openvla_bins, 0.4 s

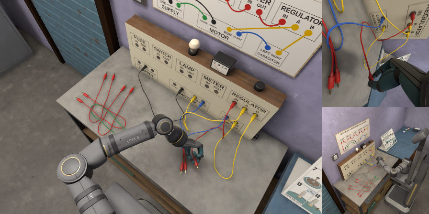R 134 209 853, 16 93 33, 97 -21 15, 0, tips 13 30 104, 14 50 106, 5 36 59. Base. Camera 1739, 0 -51 -86

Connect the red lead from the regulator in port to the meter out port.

133 88 125 130 77 52 0 128 128 128 128 128 128 128 128 127 128 128 128
